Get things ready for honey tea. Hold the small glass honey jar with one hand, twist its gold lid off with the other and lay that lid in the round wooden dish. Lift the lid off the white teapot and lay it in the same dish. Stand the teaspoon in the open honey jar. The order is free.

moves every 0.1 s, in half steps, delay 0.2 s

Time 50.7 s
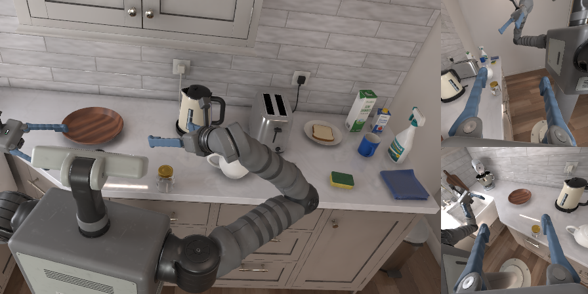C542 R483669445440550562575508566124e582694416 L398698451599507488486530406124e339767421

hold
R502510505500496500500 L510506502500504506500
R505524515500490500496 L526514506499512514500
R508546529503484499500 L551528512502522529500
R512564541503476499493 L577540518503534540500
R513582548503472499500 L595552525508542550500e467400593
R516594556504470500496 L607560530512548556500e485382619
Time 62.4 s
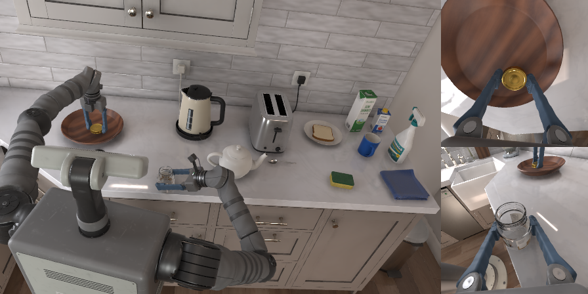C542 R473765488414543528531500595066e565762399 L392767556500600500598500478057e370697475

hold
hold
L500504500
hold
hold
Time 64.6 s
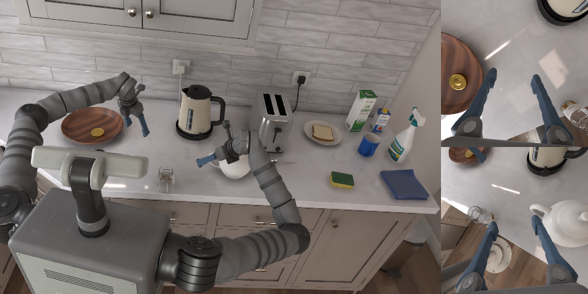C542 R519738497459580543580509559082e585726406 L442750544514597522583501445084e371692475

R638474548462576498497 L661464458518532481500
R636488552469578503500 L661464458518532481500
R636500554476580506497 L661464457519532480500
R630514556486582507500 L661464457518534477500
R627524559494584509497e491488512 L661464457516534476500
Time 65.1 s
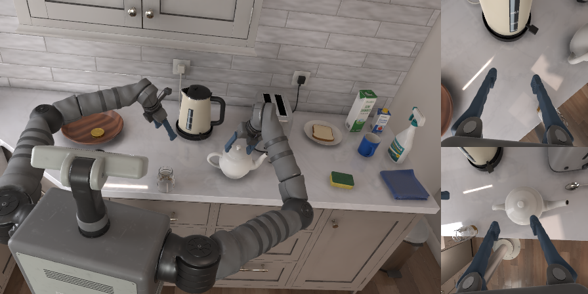C542 R547731506482593532598516510074e583709415 L474743536530591529569500428084e382693477

R623536560503584508500e496496505 L661464457516534476500
R617546562509584504497e499502502 L662464455515532474500
R613554562514584501500e497508501 L660464454515532474500
R611558561516584498500e493512506 L660464456513532473500
R609558561517584496500e489506513 L657464457513532473500
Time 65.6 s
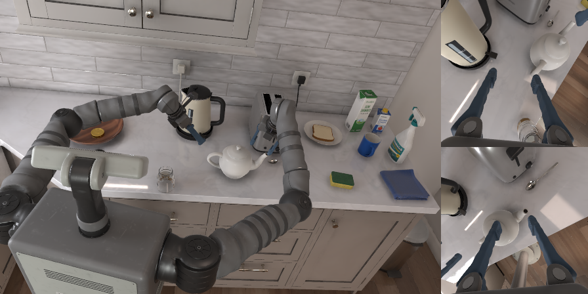C542 R574736518496594534584521450065e581706418 L509735526552580529549500413084e400697477

R607562560517584494495e482498523 L648468458510530474500
R604570558516578493500e472496532 L622472464509524478500
R595576553514570493477e465500540 L593478472507518483466
R571578543511550494500e464512537 L558486484504512489500
R544572530509530495500
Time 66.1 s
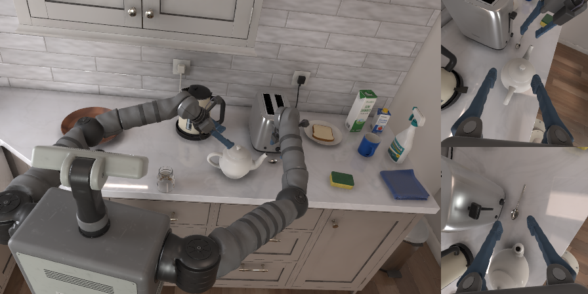C542 R596748529519590538545527415055e577705423 L538729518569569522531500405084e417701473

R521552517
R507532509
hold
hold
hold
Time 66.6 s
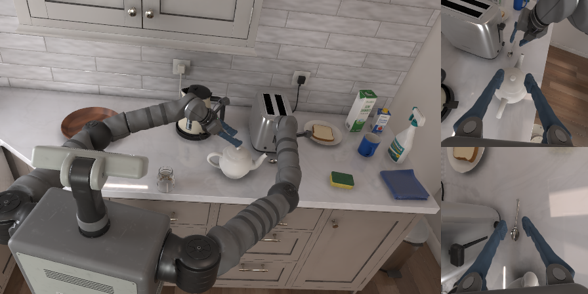C542 R603758534528588538530529409037e573708427 L543728517573566520527500404050e420701472

hold
hold
hold
R505520509500500500495 L509518504
R513540516500500500490 L519536507500500500497
R519558523 L527550508
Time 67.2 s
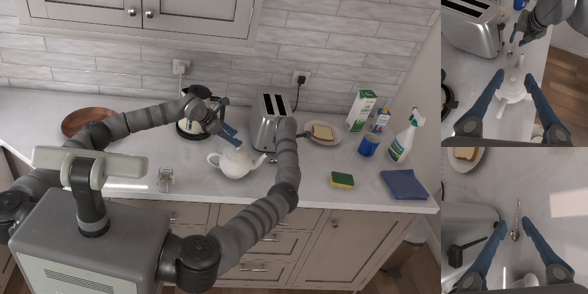C542 R603759534529588538530530409037e573708427 L543728517573566520527500404050e420702472

R521562523500500500487 L530552510500500500495
R516554519 L527546508
R510544513500500500493 L523540507
R506532507 L515528506
R503520503
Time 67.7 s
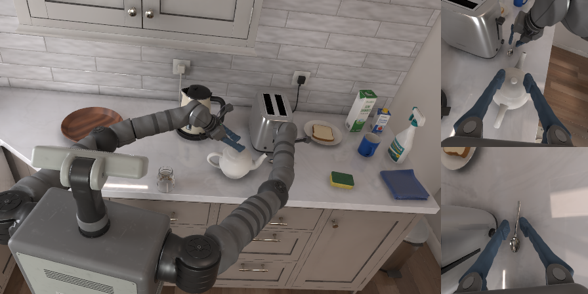C542 R606769538528588538530529409019e567711432 L548737518573566520527500404045e425705470

L504504501
hold
hold
R499504502500500500490 L500500500500500500464
L500500500
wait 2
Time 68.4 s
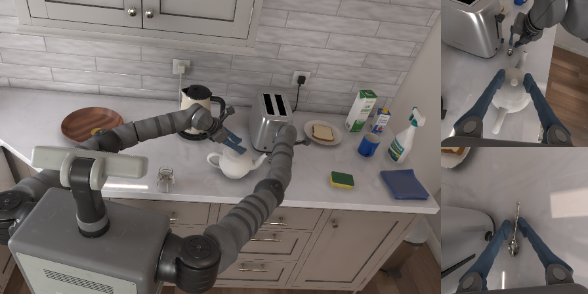C542 R607772539528588538530529409017e564712434 L549739519573566520527500404045e428707469

hold
hold
hold
hold
R500506500 L502498501
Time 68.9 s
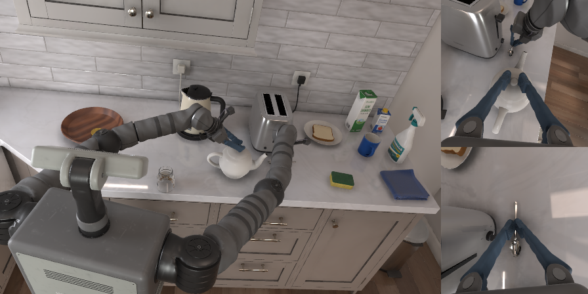C542 R607771539528588538530530409000e564712434 L549739519573566520527500404018e428707469

R501496498 L502484501
R499482497 L502466501
R496460494 L500446500
R493442491 L498440499
R492438488 L498452499
R494450489 L500472500
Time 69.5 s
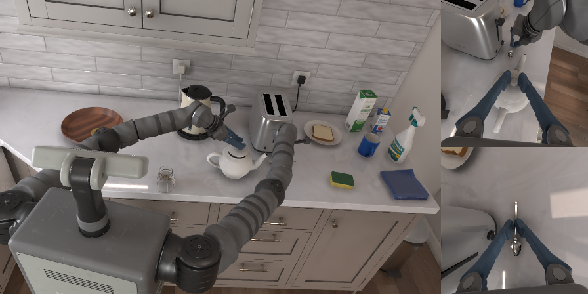C542 R606768538528588538530529409004e566710433 L549734519573566520527500404018e428703469

R495470491
hold
hold
R500498500
R500500500
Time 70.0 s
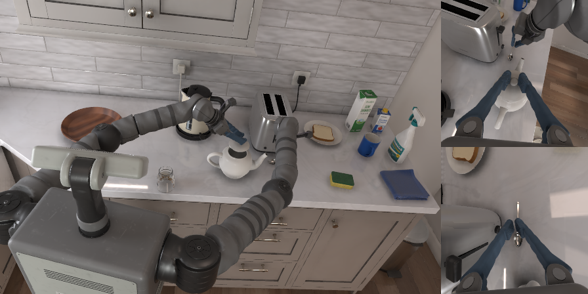C542 R605761537528588538530529409004e569708430 L549729519573566520527500404018e428701469

R501502503499496497500 L488500504500498500500
R502504505497488492500 L470502510500496500500
R503506510495480485500 L442504520500494500500
R505508515495470481500 L420506528500492500500
R506510517494464476500 L401508534500490500500
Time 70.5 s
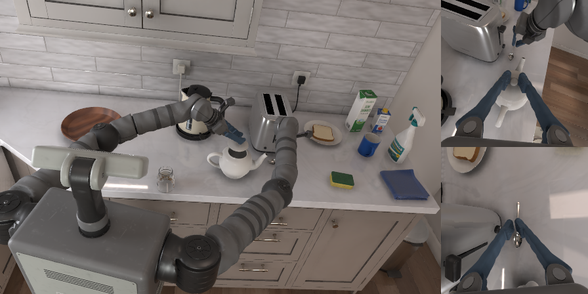C542 R606761537529588538535527410004e569708431 L546729520572566522529500404018e424701471

R508512518495460474500 L388508537498488499500
R507512520498460473500 L379510538498488499500
R507512520498460473500 L374510540497488501500
R507512520500458472500 L373510542499486502500
R507510520502458473500 L373508544499486502500
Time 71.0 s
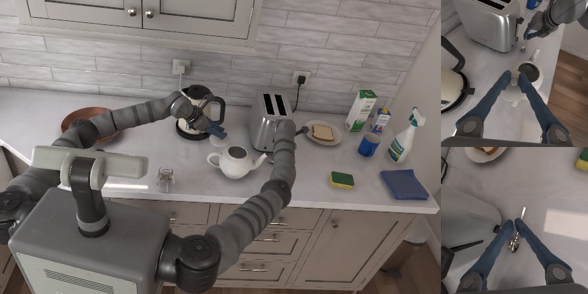C542 R607763540533584543558517421004e568709431 L527731527571565527535500406018e408704476

R508510518504458474500 L373510542500486500500
R505508519506458474500 L372510541500486500500
R503512519507460477500 L372510541500486500500
R504512517506462479500 L371510543500486500500
R503518514506468485500 L373510544499486502500
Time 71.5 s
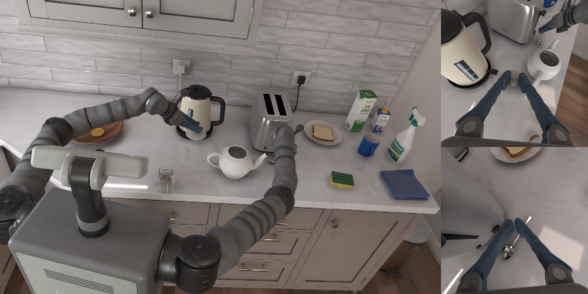C542 R608765545534577555582504443004e572713427 L499733536568565534545500411018e382706477

R500526511503472493500 L371510543499486502500
R499530508501478496500 L371510543499486502500
R501532503 L372512541500486500500
R501524498500492500500 L371512543500486500500
R502516490 L373512542500486500500
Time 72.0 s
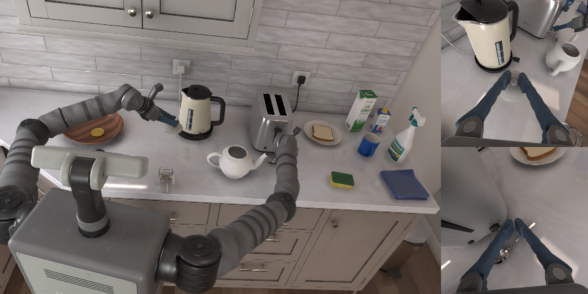C542 R609770547528573562591500458004e573717425 L477735544564566540553500415018e367707474

R504508484502494501500 L373510544500486500500
R504504480503488499500 L373512542500486500500
R504500478504480500500 L371514543500486500500
R503498475505476498500 L371514543500484500500
R503498471504474500500 L371514543500484500500
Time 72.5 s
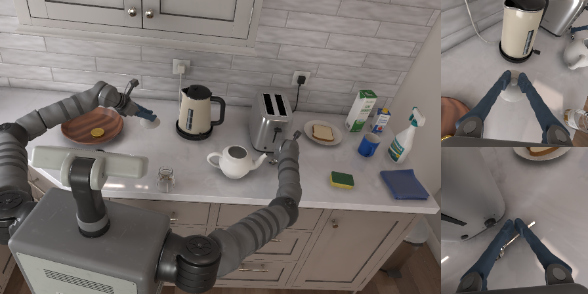C542 R609772545525573564593500463004e575719422 L452737552560566546560500420018e352709469

R503500471505472498500 L373512544500484500500
R500500472504472500500 L371514543499486502500
R498500473506472500500 L371514543499486502500
R498498473506472500500 L372514541500486500500
R496500473506472500500 L372514541500484500500
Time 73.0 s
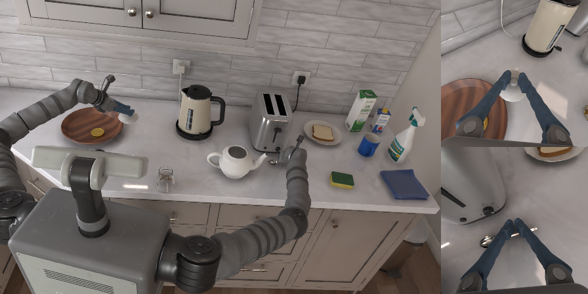C542 R609772539514570570598500481004e582720413 L426740561555566551568500427018e341710462

R495500474506472500500 L371514543500484500500
R493500474506472500500 L373514544500484500500
R490498472506472500500 L375518543502486501500
R489498468504474500500 L380524541502486501500
R484500465504474500500 L391532536502488501500
